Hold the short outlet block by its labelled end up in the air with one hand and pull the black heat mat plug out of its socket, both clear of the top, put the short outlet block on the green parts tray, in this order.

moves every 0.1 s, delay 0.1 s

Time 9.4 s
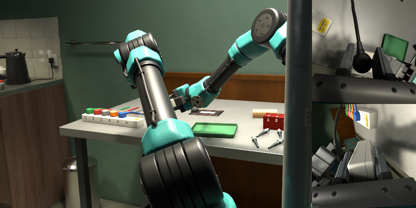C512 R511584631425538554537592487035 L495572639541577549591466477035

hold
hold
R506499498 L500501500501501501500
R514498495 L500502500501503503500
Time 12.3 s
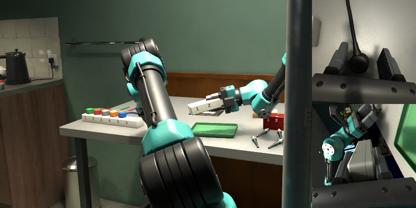C512 R550583620404521517521598502035 L500605637531580552586500449057

L507469493499505500500
L515462486498512501508
L525464478497520501500
L534472471496527499507
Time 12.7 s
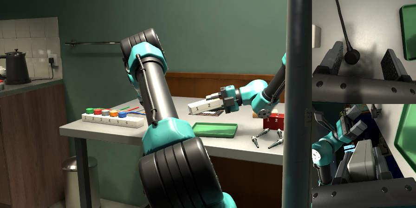C512 R550583620404521517521598502035 L504592633536581546579500438073

L540475469498532498500
L542476470500533497500
L546478474502534495500
L549483479503534493497
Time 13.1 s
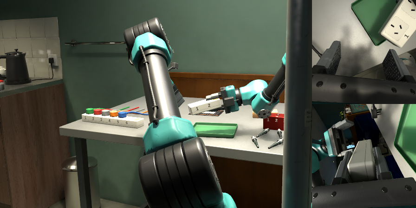C512 R550583620404521517521598502035 L524579619557579521537498407080

L545496488503525493500
L541507495503518495495
L530516500502509497500
L522518501
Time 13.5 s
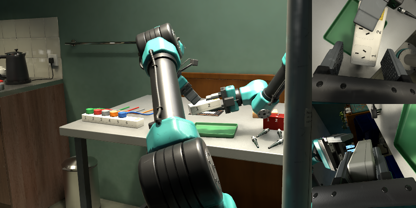C512 R550583620404521517521598502035 L540580615566575507510500401072

L514514501
L508509501500500500460
L503505501500500500460
L501502500500500500460
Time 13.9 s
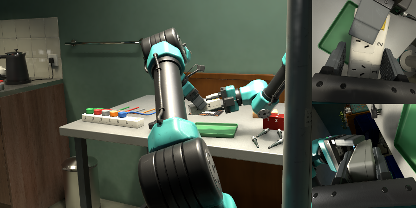C512 R550583620404521517521598502035 L545585616567574506510500400060

L500500501500500500460
L500500501500500500490
R499500498500498501500 L500500501501500500490
L500500501501500500490
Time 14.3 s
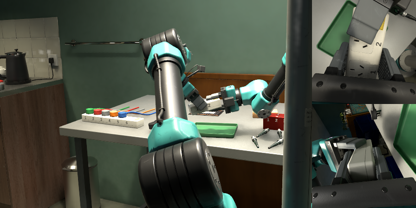C512 R550583620404521518521598502035 L545585616567574506509499400054

hold
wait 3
R499500498500499500524
hold
hold
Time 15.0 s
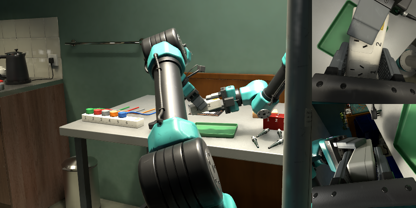C512 R549583620404521518521598502047 L545585616567574506509500400054

R500500500
hold
hold
R505499499
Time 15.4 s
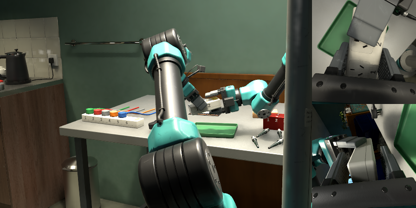C512 R549583620404520517521598502059 L545585616567574506509500400054

R513497498
R525494496
R539491493
R546488488500499496500 L502502501500499501500
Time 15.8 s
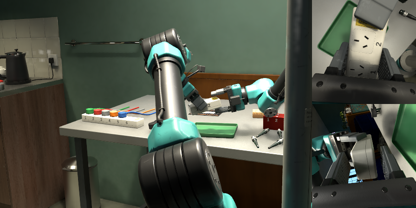C512 R560581618404520517521598502059 L545585616567574506509500400054

R545485483501499490500 L505507504499498503500
R539484480501500485500 L511515508499497506500
R535483478502500482500 L518523512499495510500
R531483478502499482500 L520528514498495511500
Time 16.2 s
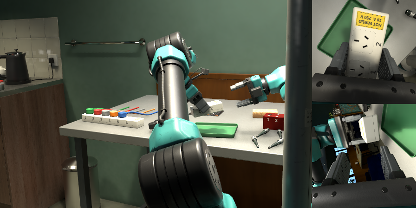C512 R576575611408535518537593503059 L548590618562578508513500401054

R530483479501499483500 L519531513498495510500
R525487483501500485500 L514529510499496508500
R518490488501500489500 L508524505
R509495493500500494500 L503519502501499501500
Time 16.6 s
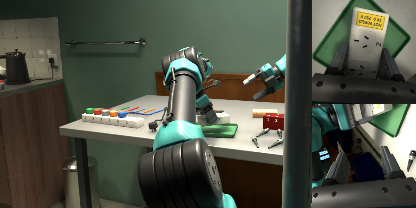C512 R588568602420557519559581506059 L556603623550586509519499402054

R503499497 L500515501
L500511500
L500508500
L500504500
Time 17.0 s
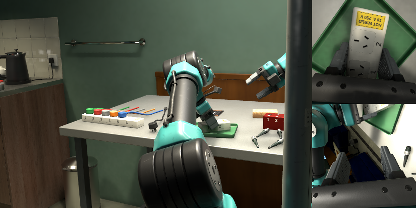C512 R589568601421558519560580505059 L556608623550586510520500402054

hold
L500502500500500500500
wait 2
L500502500500500500520
hold
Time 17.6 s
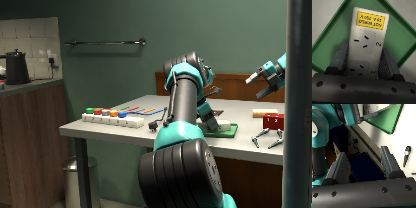C512 R589568601421558519560580505059 L556609623549587510520500402054

L500501500
hold
hold
hold
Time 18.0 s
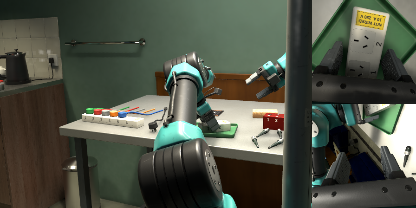C512 R589568601421558519560580505059 L556609623549587510520500402074

L500496500
L499490500
L497479498
L494467496
L491458492
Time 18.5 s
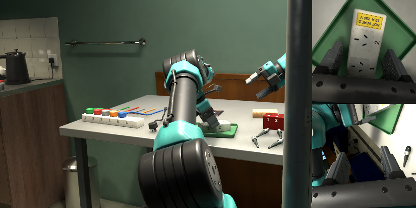C512 R589568601421558519560580505059 L555605623549587510520500402074

L489457487
L488459484
L488462484
L490470487
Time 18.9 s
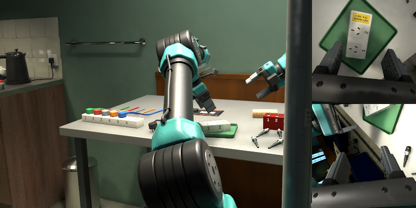C512 R589568601421558519560580505059 L550585617549587510520500402074

L493479491
L496490495
L498496498
hold
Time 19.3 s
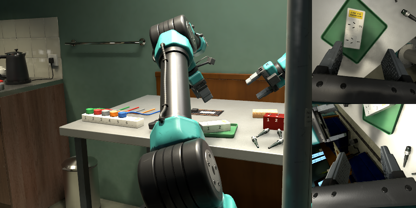C512 R589568601421558519560580505059 L548577614549587510520500402074

hold
hold
hold
hold
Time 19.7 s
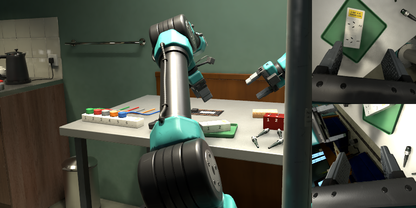C512 R589568601421558519560580505059 L547577614549587510520500402074

hold
hold
hold
hold
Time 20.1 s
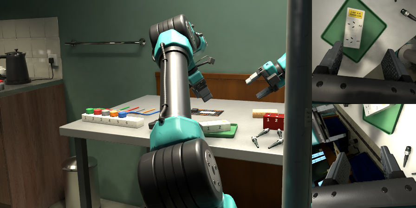C512 R589568601421558519560580505059 L547577614549587510520500402074

done
